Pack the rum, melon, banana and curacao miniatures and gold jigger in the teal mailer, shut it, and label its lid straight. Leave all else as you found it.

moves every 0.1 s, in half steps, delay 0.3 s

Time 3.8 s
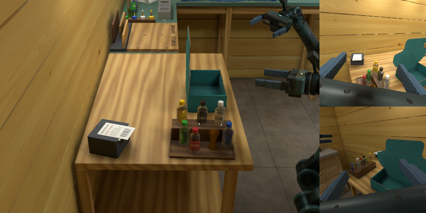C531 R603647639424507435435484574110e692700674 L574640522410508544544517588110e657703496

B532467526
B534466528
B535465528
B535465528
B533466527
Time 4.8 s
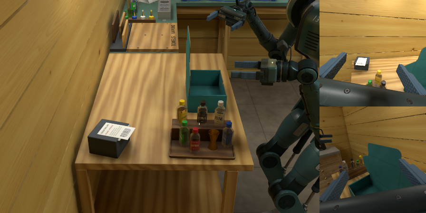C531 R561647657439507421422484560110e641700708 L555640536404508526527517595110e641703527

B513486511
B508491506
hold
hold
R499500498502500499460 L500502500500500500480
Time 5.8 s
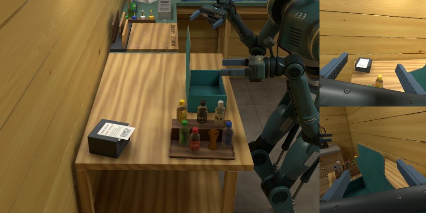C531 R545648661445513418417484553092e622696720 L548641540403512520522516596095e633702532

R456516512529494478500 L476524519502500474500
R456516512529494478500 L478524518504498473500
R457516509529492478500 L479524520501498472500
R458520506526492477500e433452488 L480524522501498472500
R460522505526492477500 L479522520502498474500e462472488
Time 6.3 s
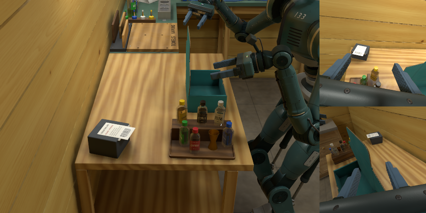C531 R535652664455542421411488545051e608682729 L542647545407533519523509597090e625697529

R462524502525492478500 L481520519501498477500e470468477
R468522499522492482500 L483518516500498479500e479468473
R481514499512496489500 L491510509501498488500e489478483
hold
L500500500500500500500
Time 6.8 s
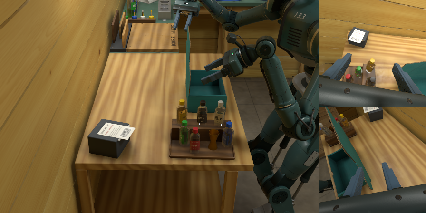C531 R522659666475571434406499534040e587666725 L535654551419556517522501598090e613688524

R500500500501500502500 L500500500
hold
L498504501501502497460
L488524507497502486460e491480482
L473548512492500472460e481460469
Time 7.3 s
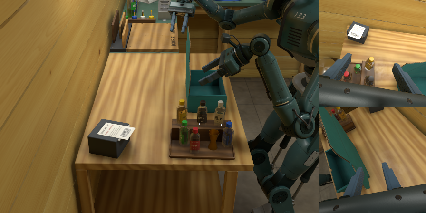C531 R521660665478574437406500533040e586666724 L535655552421559517521500598090e613687523

L466562513493500465460e475452470
L465566514493500465468e470456482
L464568512493500470500e471474502
L466564509494500476500
L480540506497500486500
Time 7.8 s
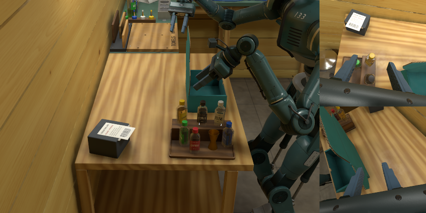C531 R521660665477574437406500533040e586666724 L530664554433572515521500598061e609680518

L495512503
hold
hold
L494508501
L489518501
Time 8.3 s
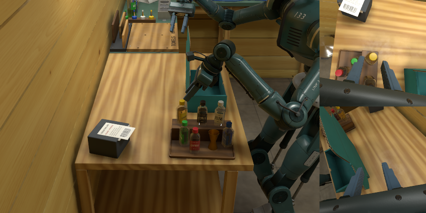C531 R521660665477574437406500533040e586666724 L523677556447584511521500598038e604676520

L486526503
L482530505
L484524504
L490516503
hold
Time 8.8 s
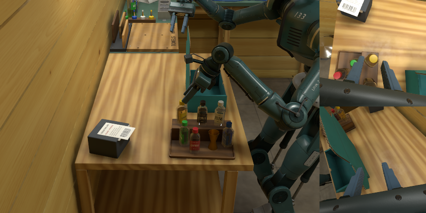C531 R521660665477574437406500533040e586666724 L520681556447584511521500598038e604678521

L498502501
L500500500500500500496
hold
hold
L500500500500500500496
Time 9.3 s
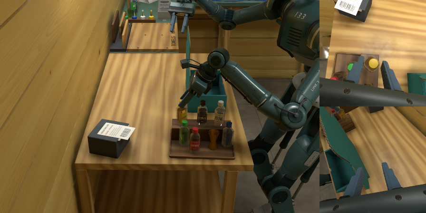C531 R521660665477574437406500533040e586666724 L518684556447584511521500598038e604678522

hold
L500500500500500500496
hold
L500500500500500500496
hold
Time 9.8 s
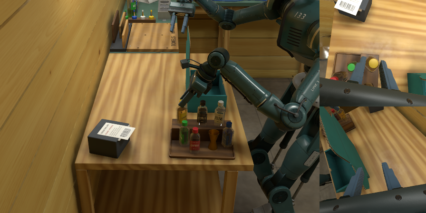C531 R521660665477574437406500533040e586666724 L518684556447584511521500598026e604678522

L500500500500500500496
hold
L500500500500500500496
hold
L500500500500500500496
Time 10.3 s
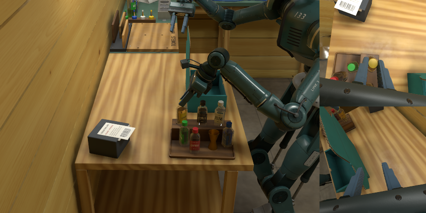C531 R521660665477574437406500533040e586666724 L518684556447584511521500598019e604678522

L500500500500500500505
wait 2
L500482500
L500462500500502500500
L501440502498506501500
L502428504494510501500
L505430504488518502500e473446483
L506444508480526501500
L512454510478530500500e484454486
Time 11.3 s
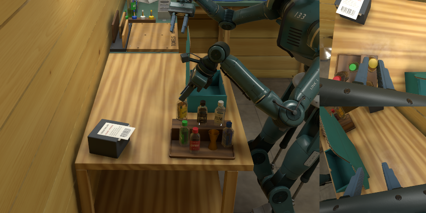C531 R521660665477574437406500533040e586666724 L519674557447584512524501597019e599672521

L516458517479532502500e487452484
L517464520480532501500e491452482
L521470523479532500500e493452483
L525476525478532500500e493456488
L526480527478532500500e494458489
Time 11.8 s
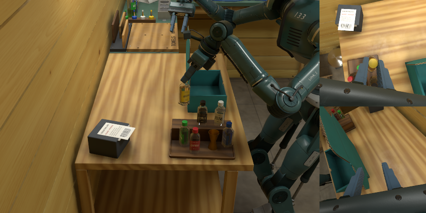C531 R521660665477574437406500533040e586666724 L522660560449585509548520586019e595659516

L527482531479532500500e494458492
L527484531481532499500e495460494
L528488532481532499500e494460497
L529490534479532500500e493460499
L529492537479534500500e492462502
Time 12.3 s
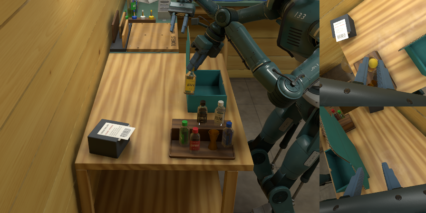C531 R521660665478574437406500533040e586666724 L529655567452587506571535562019e593647514

L529496539481534499500e494460501
L529498539481532499500e489468510
Re501496502 L529498537481532499500e489470513
Re501500502 L528502540481534499500e489466513
L526506541481534499500e484474522
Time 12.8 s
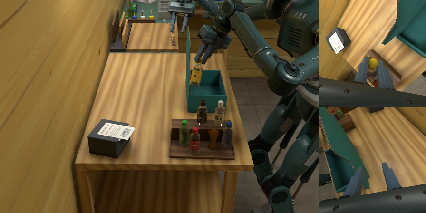C531 R521660665477574437406500533040e586666724 L536653577454589504586543529019e591637515

R500498500 L526506541481532499500
L525508539480532497500e484478525
L523512540482534496500e487470523
L520512542483534498500e486476525
L520514542483534498500
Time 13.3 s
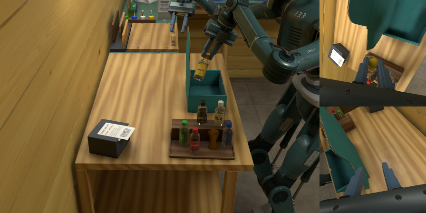C531 R521660665477574437406500533040e587665724 L544654588457590501590543493019e587630520

L520518542483534498500
L517520541483534498500
L515522542482534496500
L514524540482534496500
L512526539485532497500
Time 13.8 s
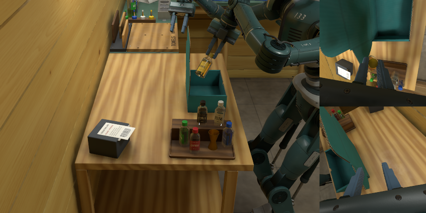C531 R521660665477574437406500533040e586666724 L549659599460592499583536458019e582626529

L512528539485532497500
L511528537485534497500
L508530537485536497500
L506532533484534495500
L506534529484534495500
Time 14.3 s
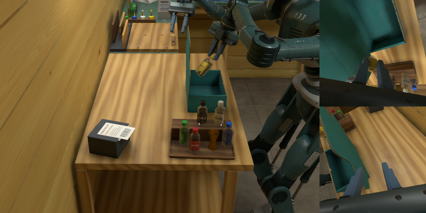C531 R521660665477574437406500533040e586666724 L552666610463593496566523428019e578627539

L507534526485534497500
L506534520485534497500
L503534514485534497500
L502526508489526497500
L502516504495518498500
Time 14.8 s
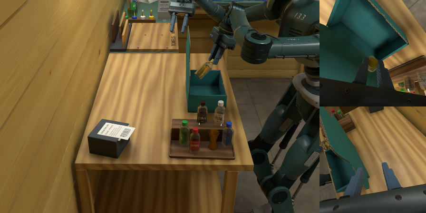C531 R521660665477574437406500533040e586666724 L554675618466594494539508408019e575629548

L501508502
L500502500498502501500
hold
hold
hold
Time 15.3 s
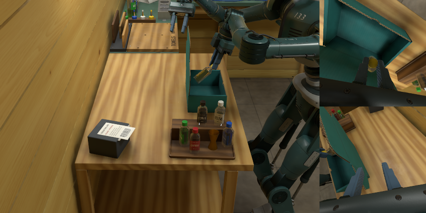C531 R521660665477574437406500533040e586666724 L554681620466594493522501402019e575630549

hold
hold
L498498501
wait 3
L500512500
L500526500
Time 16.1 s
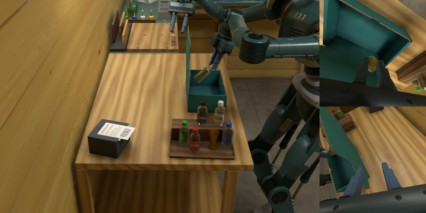C531 R521660665477574437406500533040e586666724 L554681620466594493522500402019e575630549

L499548498
L499566498
L501576497499502498500
L504576498500502496500
L510568502503500492500
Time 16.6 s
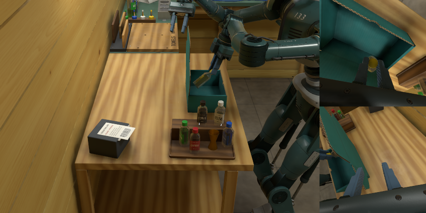C531 R521660665477574437406500533040e586666724 L554688620466594493522500402019e575633549

L515558503504500486500
L517550502503500485500
L517546502503500485500
L515542503503500485500
L513534502502500487500
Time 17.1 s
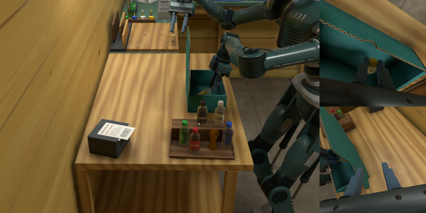C531 R521660665477574437406500533040e586666724 L557708620475597495521500402019e576645549

L508524503502500490500
L505516502501500493511
hold
hold
hold
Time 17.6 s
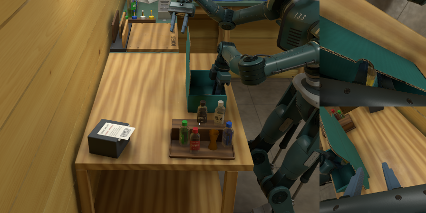C531 R521660665477574437406500533040e586666724 L560717621486599497521500402019e576650549

hold
hold
L497486499
L495466498501500502500
L490438498500500504500
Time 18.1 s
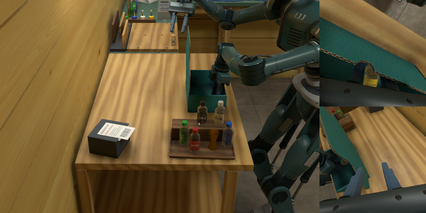C531 R521660665477574437406500533040e586666724 L560717621486599497521500402030e576650549

L487418498500498504508
L488420495500490504500
L493432495503482505500
L496446493507474505500
L499458489508466507500
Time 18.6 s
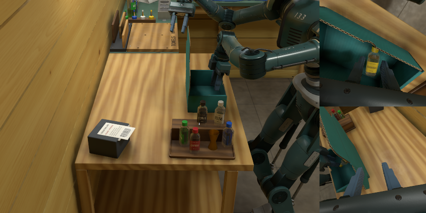C531 R521660665477574437406500533040e586666724 L558702620483599497523501403038e576644548

L501466484508464507500
L501470481509464504500
L501472477511462503500
L504474473510464506500e509502470
L505474470510464506500
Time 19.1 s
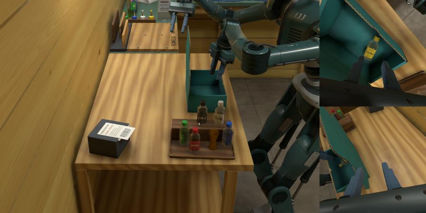C531 R521660665477574437406500533040e586666724 L557689617478598498549509413038e576637544

L504476469512464505500
L505480466512464505500
L504480464511464503500
L503480462511464503500
L505482461512464505500
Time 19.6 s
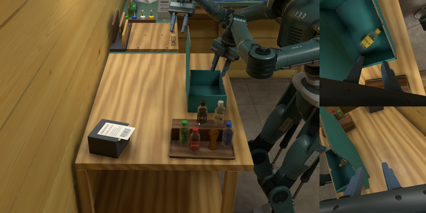C531 R521660665477574437406500533040e587665724 L558682608473596500577522440038e579636534

L505482461514464504500
L504484460514466504500
L505486459514466504500
L505486459514464504500
L503486458514464504500
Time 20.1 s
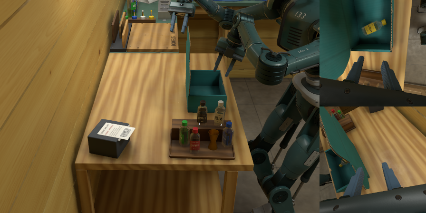C531 R521660665477574437406500533040e587665724 L560676598468595502591531473038e585636523

L503488458515466503500
L504490457515466503500
L504490455515466503500
L502490456515466503500
L502492456515466503500
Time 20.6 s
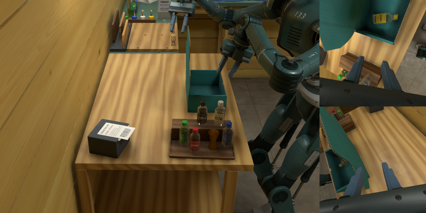C531 R521660665477574437406500533040e587665724 L561673586463593504593536509038e594637511

L502494456515466503500
L502494456517466502500
L500496457517466502500
L500498457517466502500
L499498460518466504500
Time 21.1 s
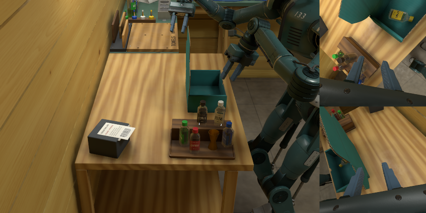C531 R521660665478574437406500533040e587665724 L562671575459591505584536540038e603638503

L499500460518468504500
L497502461519468501500
L497502463519468501500
L496504466520468503500
L495508469520466503500
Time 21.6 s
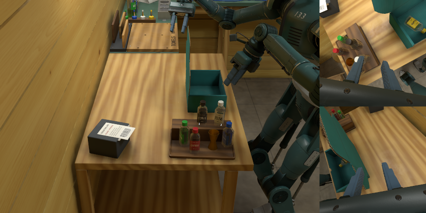C531 R521660665477574437406500533040e587665724 L562671563454588507563527573038e619639493

L492512472519468501500
L489514479521468500500
L487516484522468502500
L485518490520470503500
L487518493514476501500
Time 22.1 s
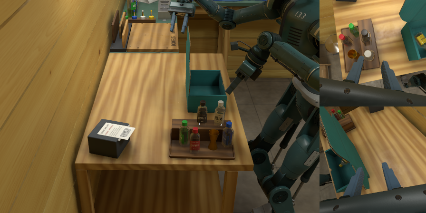C531 R521660665477574437406500533040e587665724 L560673555450586509539514591038e629639490

L491512496509484500500
L497506499506492499500
L500502500503498501500
hold
hold
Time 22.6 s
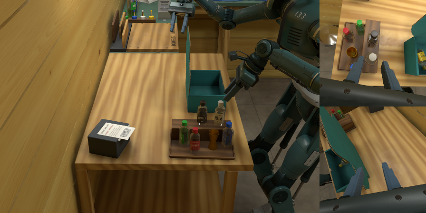C531 R521660665477574437406500533040e587665724 L557677553447584510517500598038e632641489

L494508501
L489516501
L485526501
L483530502
L486524503e488504504
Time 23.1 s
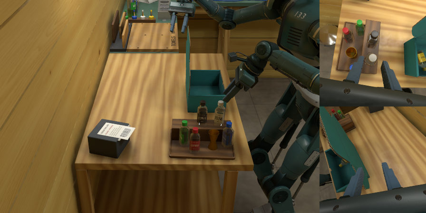C531 R521660665477574437406500533040e587665724 L556678553446584510518500598038e632642489

L489516501
L494508501
hold
hold
L500500500500500500496
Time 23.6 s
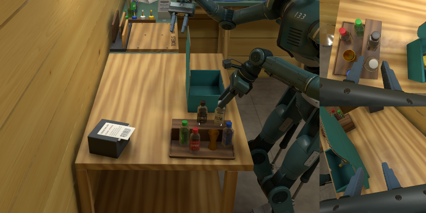C531 R521660665477574437406500533040e586666724 L553684554446584510518500598038e629643490

hold
L500500500500500500496
hold
L500498500500500500496
hold
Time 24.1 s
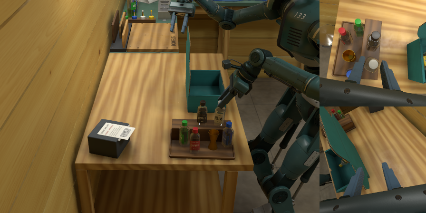C531 R521660665477574437406500533040e586666724 L553684554446584510518500598031e629643490

L500500500500500500496
hold
L500500500500500500496
hold
L500500500500500500496
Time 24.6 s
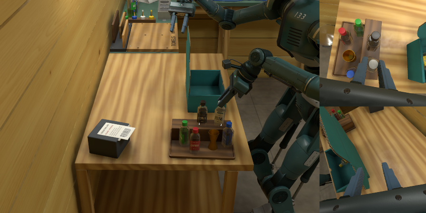C531 R521660665477574437406500533040e586666724 L553684554446584510518500598023e629643490

hold
L500500500500500500496
L500500500500500500505
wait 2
L500484500
L500464500
L501444502498504501500
L501434502494510501500
L502438504488518499500
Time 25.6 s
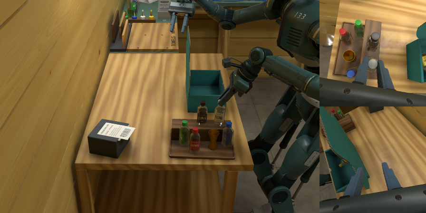C531 R521660665477574437406500533040e586666724 L553680554446584510518500598019e629642490

L502450508483526502500
L500458513481530503500
L501464515480532501500
L500468518480532501500
L503472523482532500500
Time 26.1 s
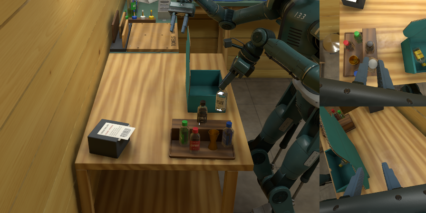C531 R521660665477574437406500533040e586666724 L553665555447584510536512593019e624638491

L503476528482532500500
L504480529481530503500
L503484532481532503500e471486513
L504486534482532500500
L504488534482532500500
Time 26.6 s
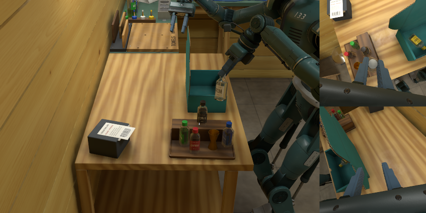C531 R521660665477574437406500533040e586666724 L554658562450586510561528574019e616636495

L503490537483532502500
L503492537483532502500
L504494538482532500500
L505496540482532500500
L505498540483532502500
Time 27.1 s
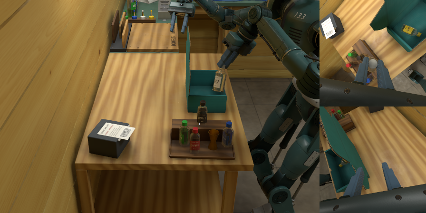C531 R521660665477574437406500533040e586666724 L555655571452587510580539546019e607633500

L504498541485532501500
L504500541485532501500
L504502541483534502500
L504502541483534502500
L505504540485532501500
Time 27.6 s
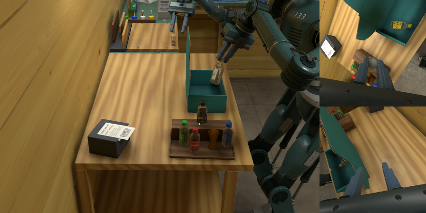C531 R521660665477574437406500533040e586666724 L556655583455588510589544513019e597630508

L506506542485532501500
L504506543485534501500
L504508541485534501500
L504510541485534501500
L504510541485534501500
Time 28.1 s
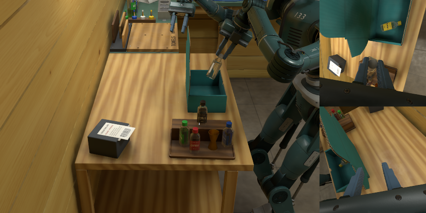C531 R521660665477574437406500533040e586666724 L557656593457589510587545480019e591629515

L504510541485534501500
L505512540486532503500
L504512541486532503500
L503514539487534500500
L503514539487534500500
